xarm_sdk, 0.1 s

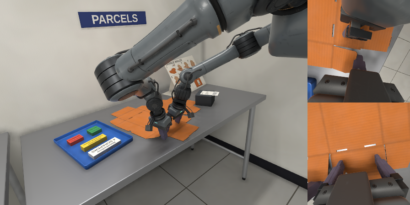R 548 89 19, 33 11 -94, 31 -95 0, 94. L 476 191 21, 8 -23 -97, -96 -30 -1, 0. Base. Camera -153 585 490, 81 -46 -36, -52 -85 -9
right.set_servo_cartesian([548.4, 89.5, 18.7, -180.0, -20.6, 18.3])
right.set_gripper_position(850)
left.set_servo_cartesian([475.6, 190.7, 20.8, -179.3, -14.1, -73.0])
left.set_gripper_position(0)
base.move(0.0, 0.0, 0.0)

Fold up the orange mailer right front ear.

right.set_servo_cartesian([545.3, 87.0, 9.6, -179.9, -20.1, 19.2])
left.set_servo_cartesian([495.9, 197.7, 49.5, -169.7, -13.9, -75.2])
left.set_gripper_position(1)
